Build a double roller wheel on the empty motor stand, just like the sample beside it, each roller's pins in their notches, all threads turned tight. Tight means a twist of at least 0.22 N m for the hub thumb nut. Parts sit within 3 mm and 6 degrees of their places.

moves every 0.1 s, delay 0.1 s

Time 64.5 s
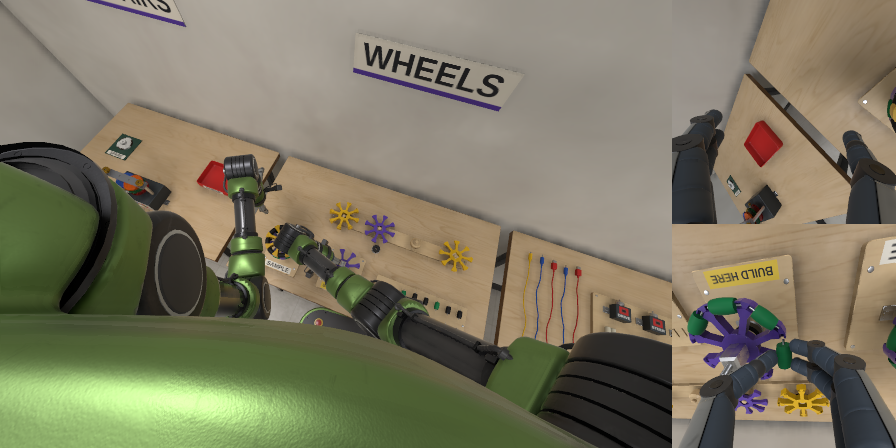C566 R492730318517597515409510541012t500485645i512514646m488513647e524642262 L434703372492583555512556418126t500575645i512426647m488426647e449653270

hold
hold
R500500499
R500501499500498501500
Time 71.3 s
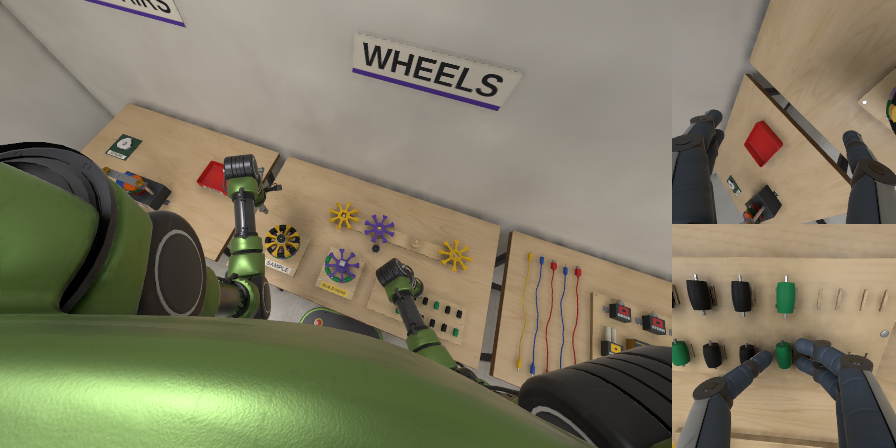C566 R562750290507600498404507526024t500479646i512520647m488520647e558653223 L433703373492583556512556418126t500575645i512426647m488426647e448653271

Rt500506500i500495500m500494500
Rt500506500i500495500m500494500
Rt500501500i500495500m500494500
Rt500502499i500499499m500497499
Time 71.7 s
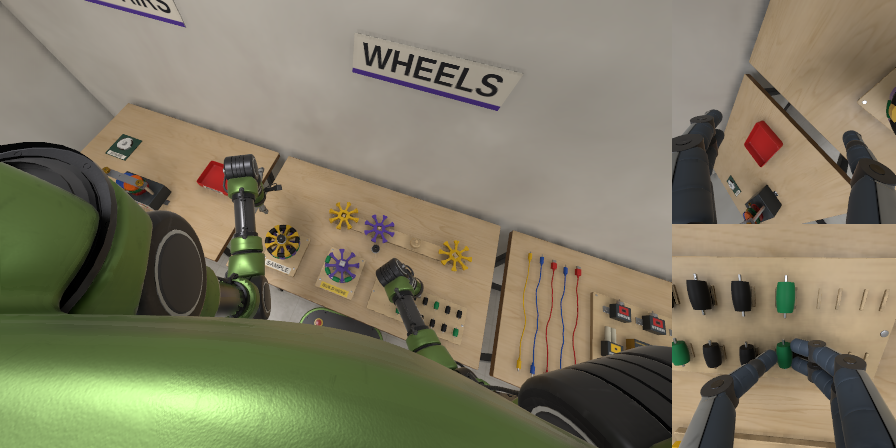C566 R562750290507600498404507526013t500485646i512515647m488514648e558653223 L433703373492583556512556418126t500575645i512426647m488426647e448653271

Rt500506497i500497498m500496497
Rt500510496i500495498m500494497
R500498499t500510496i500494498m500493497
R498487501500501500500
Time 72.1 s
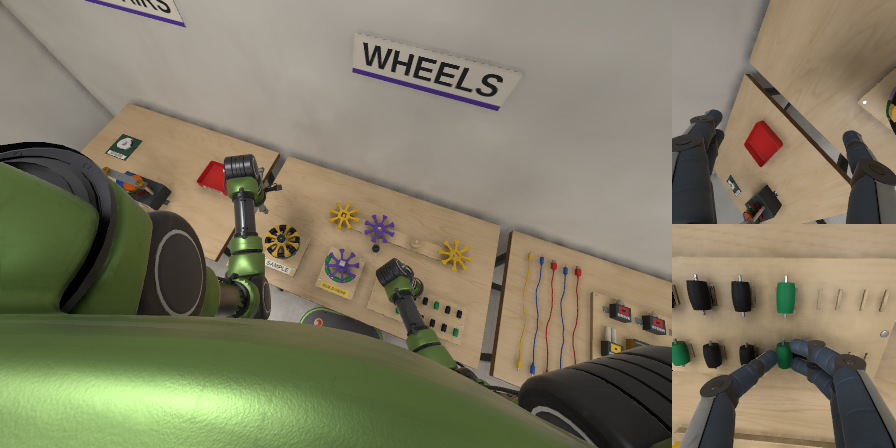C566 R562750290507600498404507526012t500485645i512515646m488514647e558653223 L433703373492583556512556418126t500575645i512426647m488426647e448653271

R492476504500503500500
R476471515499509502500
R460471525498516505500
R449473534499521512500
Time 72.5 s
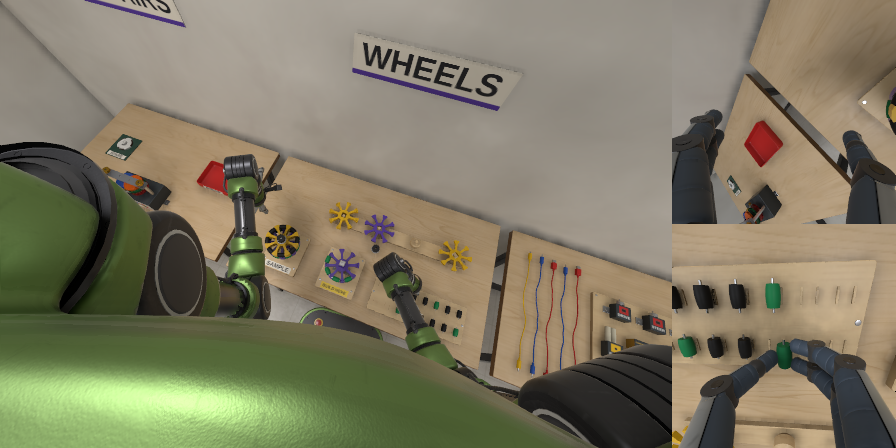C566 R557743294505600497405506532012t500486645i512515646m488514647e558653223 L433703373492583556512556418126t500575645i512426647m488426647e448653271

R445474535502523518500
R444474536505523522500
R443474535507523521500
R442475535506524518500
